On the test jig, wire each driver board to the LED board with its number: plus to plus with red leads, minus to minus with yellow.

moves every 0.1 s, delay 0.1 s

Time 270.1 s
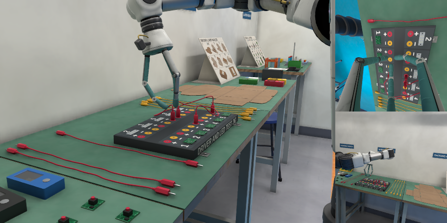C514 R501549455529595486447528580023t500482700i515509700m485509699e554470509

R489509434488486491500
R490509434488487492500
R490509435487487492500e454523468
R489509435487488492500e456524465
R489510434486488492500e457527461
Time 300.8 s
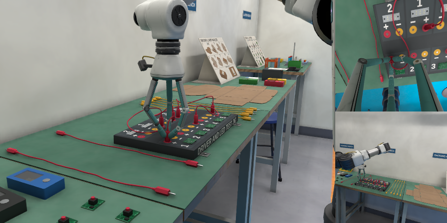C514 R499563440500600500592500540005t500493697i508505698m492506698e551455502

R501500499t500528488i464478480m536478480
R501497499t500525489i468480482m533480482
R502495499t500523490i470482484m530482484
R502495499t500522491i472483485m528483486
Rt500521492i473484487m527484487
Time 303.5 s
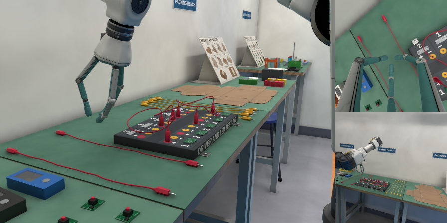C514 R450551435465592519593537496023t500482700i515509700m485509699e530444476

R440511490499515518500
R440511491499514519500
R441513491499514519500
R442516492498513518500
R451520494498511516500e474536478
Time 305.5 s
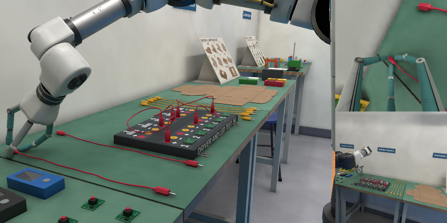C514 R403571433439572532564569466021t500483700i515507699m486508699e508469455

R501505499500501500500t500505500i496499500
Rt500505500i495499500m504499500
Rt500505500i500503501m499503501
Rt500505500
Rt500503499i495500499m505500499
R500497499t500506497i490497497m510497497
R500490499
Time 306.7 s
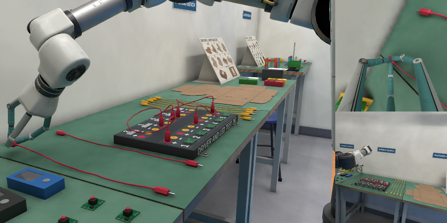C514 R403565433439572533563569466003t500495697i509502698m491503698e509466456

Rt500503499
Rt500503499i488496495m512496496
hold
hold
R504486499501499497500
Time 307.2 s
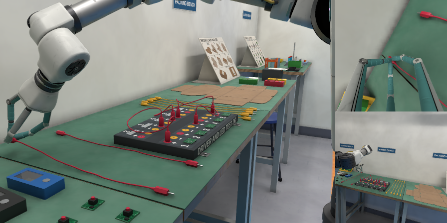C514 R403564433439572533563569466002t500496697i509502698m491503698e509465456

R508472499501498494500
R516457499502497488500
R524452498502496483500
R535456498502495479500e512477509
R544465498502495478500
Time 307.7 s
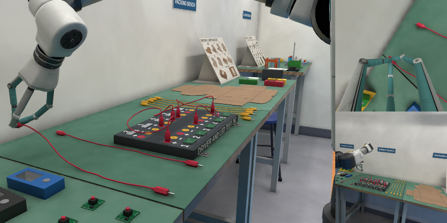C514 R410550433450580532575559470002t500496697i509502698m491503698e514456460

R552478498502495478500
R555487498502494478500
R558494498501494478500
R558497498500494478500
R558498498500494478500i487497495
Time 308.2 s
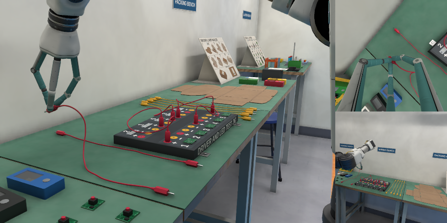C514 R435543433476592530593531479002t500496697i509502698m491503698e519450466

R557499498499494478500
R557499498499494478500
R557499499499494477500m512497495
R557499499498494477500e505503511
R557499498497494478500
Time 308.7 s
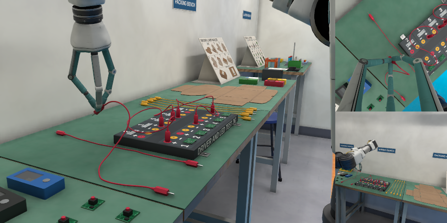C514 R466543432508596527599495489002t500496697i509502698m491503698e522451472

R557499498497494478500
R558500498497494478500
R557501499496494478500
R556500502496495478500
R553501511495495478500
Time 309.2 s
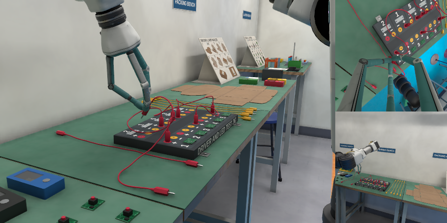C514 R491543431534591524594465499002t500496697i509502698m491503698e525454478

R545501524495495478500e510514522
R524502539494495479500e508519522
R504504549494495479500m513497495e502525516
R489514549494496480500e495532509
R486524542494496482500e488533500
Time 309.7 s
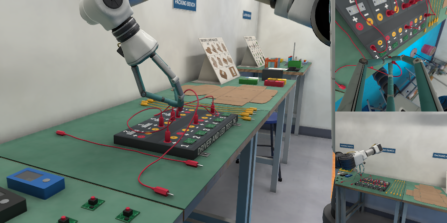C514 R505544448562576519575435512002t500496697i509502698m491503698e527463486

R490531527496497487500t500502500e487531496
R495532513498498493500m513498496e488527495
R498527503e492521497
R500519499500499500500
R501510499
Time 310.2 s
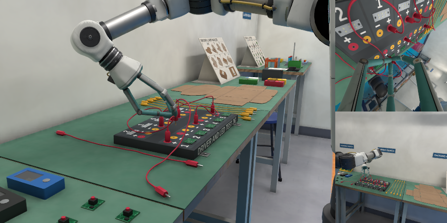C514 R503556455571568517566427516002t500496697i509502698m491503698e523474485

Rt500502499m513497495
Rt500505498i487495495m513495495
R500499498
Rm513495496
R501499499
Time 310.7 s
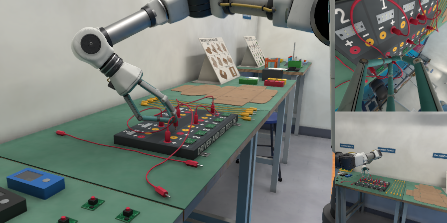C514 R503558455570569518567427517002t500497697i509502698m491503698e523475485

R504499500
R508500501501500501500
R509501501
R509502500501500501500
R505502500
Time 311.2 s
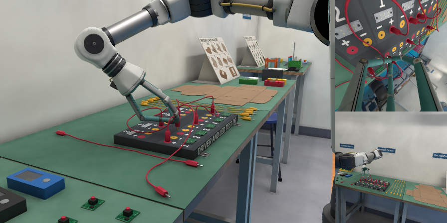C514 R505559456570569518567428516002t500496697i509502698m491503698e525474487

R503503499
R501504499
R501504499
R500504499
R500504499
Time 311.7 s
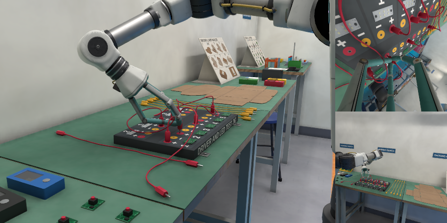C514 R506561456570569518567428516002t500497697i509502698m491503698e525475487

hold
hold
hold
R501502499t500506498i485494494m515494494
R500504498t500507498i483493494m516493494
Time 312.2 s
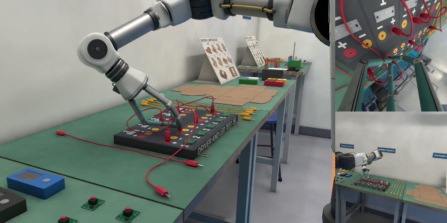C514 R506562456570569518567428516002t500497697i509503698m491503699e524476487

R500505498m516493493
R500504499i483492493
R501503499t500507497i482492493m517492493
hold
hold
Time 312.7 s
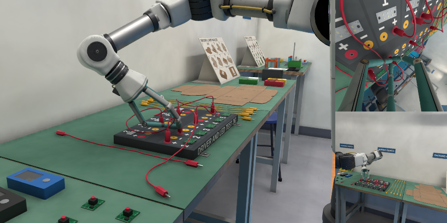C514 R505563456570569518567428516001t500499696i509504699m491504699e524477487

Rt500506498
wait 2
R501499499t500501499i488494495m512494495
R502498499t500491502i498500499m502500499
R502497499t500485503i504504501m495504501
R502497499500500501500i506506501m494505501
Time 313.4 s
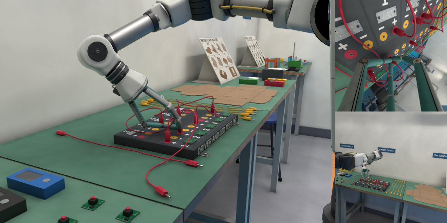C514 R506563456570569518567428516008t500491698i510504699m490504699e524477487

R503496499498500507500i506506501m494505501
R505495500497500513500i503503500m498502500
R507494501495500518500i501500500
R508494501494500520500i499499500
R507495500494500522500
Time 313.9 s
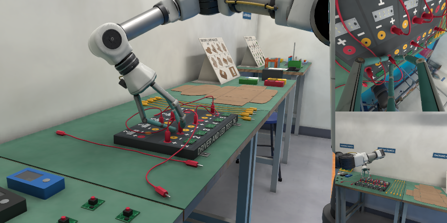C514 R507562456555582515580443520021t500484699i515509700m485509699e534471496

R508495501494501522500m500499500
R508495500494501522500e547489530
R508496501494500522500
R508496500494500522500
R508496501494500521500t500502500i497498500m502499500
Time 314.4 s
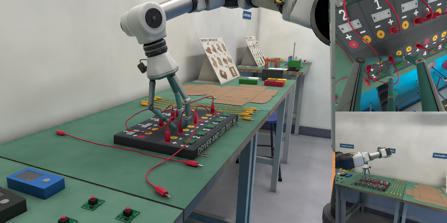C514 R508562457523597507594476523020t500484699i514508700m485508699e555466508

R508497501494500520500t500504500i495497500m504498500
R506497501495500518500t500504500
R504498499496500512500t500504500i495497500m504498500
R502498499t500504500i495497500m504498500
Rt500499500i499500499m504498500
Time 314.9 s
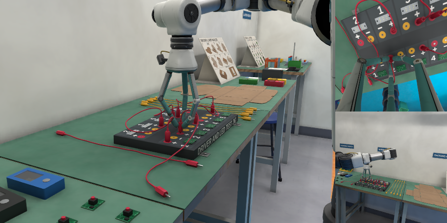C514 R509561457499600500597501524010t500488700i509505700m490506700e572469516

Rt500507498i490494496m508496497
R500499498t500522491i473484486m526485487
R499500498t500529487i465480480m533481481
R499501498t500527488i466480481
R500503499i466480481
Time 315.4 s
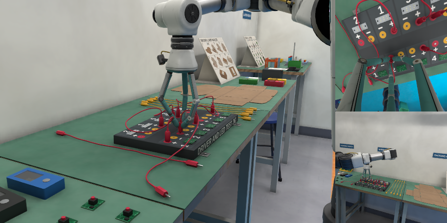C514 R508561457500600500597500524006t500491698i508505699m492505699e572469515

R500505499
R500508500t500529487i462477478m536478479
R500510500t500532485i458475474m540476476
R500512500t500535482i454473470m544474472
R500511500
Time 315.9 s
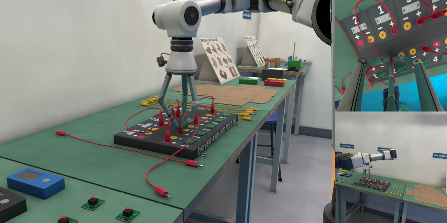C514 R508563457500600500597500524005t500492698i507505699m492506698e572470516

R500511500
R500511500
hold
hold
R501506500t500529486i460475476m538477477
R502501499t500526489i464478480m534479481
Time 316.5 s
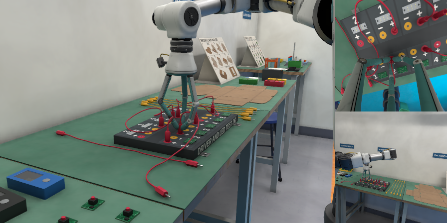C514 R508563457500600500597500524005t500492697i507506699m492506698e571470516

R502497499t500524490i467480482m531481483
R501495498t500522491i469481484m529482485
R501495498t500521492i471482485m527483486
Rt500515495i479487491m519489492
Rt500514495i480488491m518489492
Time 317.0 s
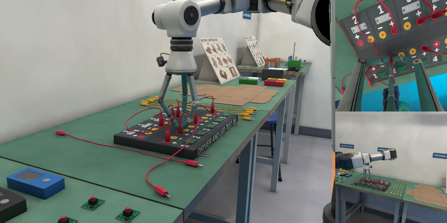C514 R508563457500600500597500524006t500491698i508505699m492505699e572470516

Rt500514495
Ri481488491m518490492
hold
Rt500514495m517490492
R500496498i481489492e502497500
R500495498
Rm517490493
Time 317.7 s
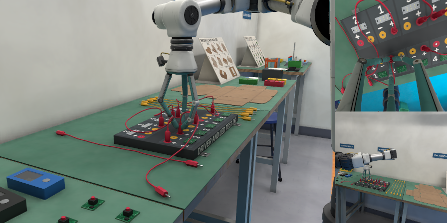C514 R508562457500600500597500524007t500490699i508505700m491505699e572469515

Rt500515494i479487490m519489491
Rt500517494i476486489m522487490
Rt500519493i474485487m524486488
hold
R501496498t500516494i477486489m521487490
R501497498t500506497i489493494m510494495
Rt500495500i503501498m498501499
R500496498t500492501i507503500m493503500
R500490498t500492501i508504500m493504500
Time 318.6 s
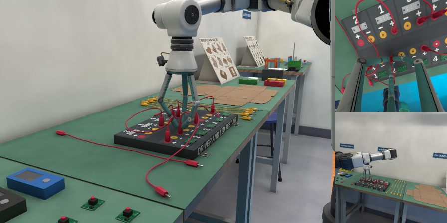C514 R508561457500600500597501524017t500485699i513507699m487507699e572468515

R501481499
R500472498500497499500t500499500i502501500m498501500
R499466494499492498500
R497468489498487496500m501500500
R496475485497482495500
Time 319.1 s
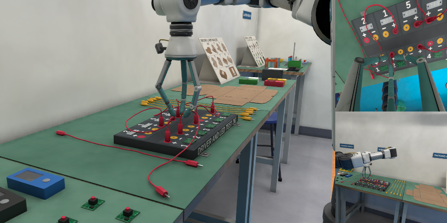C514 R508550455502600498595499532024t500482700i516509699m484509699e572465514

R494482482496479494500e483494493
R494489479496478495500
R493493477495479495500
R493497476495479495500
R493500476494479495500
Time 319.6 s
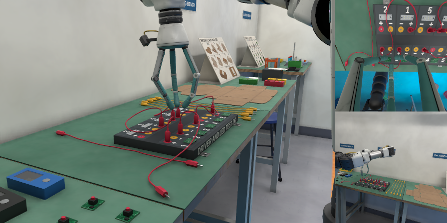C514 R505545446511599494579495561024t500482700i516509699m485509699e562463510

R493502476494478496500
R494502476493479496500
R494503476493479496500
R493504476492479496500
R493505476492479497500e479509490
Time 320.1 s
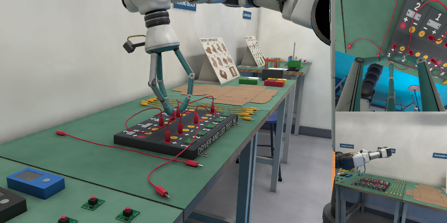C514 R503547435521597489554498584024t500482700i516509699m485509699e550467506

R493504476492479497500
R494504477491479497500
R494504476491479497500
R493505476490480497500
R493504476490480498500
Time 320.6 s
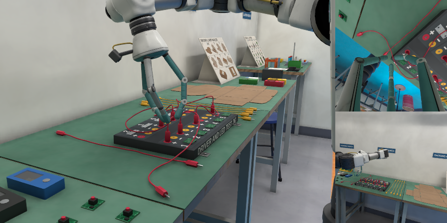C514 R500549425530594484524509597024t500482700i516509699m485509699e539472500

R494504476490480498500
R494504477489480498500
R493504476489481498500
R493505476489481498500
R493504476488481499500
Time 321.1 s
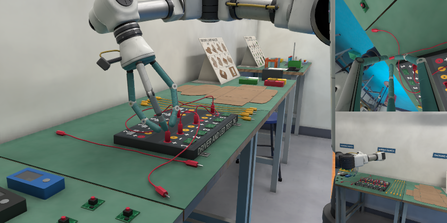C514 R497551414539590479495525597024t500482700i516509699m485509699e530480494

R494505476488481499500
R494505477487481499500e484516484
R494505476487482499500
R493504476487482500500
R494505476487482500500
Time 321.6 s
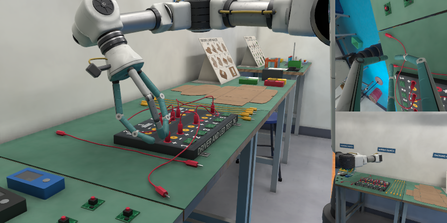C514 R494553404547584474468544584024t500482700i516509699m485509699e522487486

R494505477486482500500
R494506476486483500500
R494507476485483500500
R495508477485483500500
R496510477485483500500
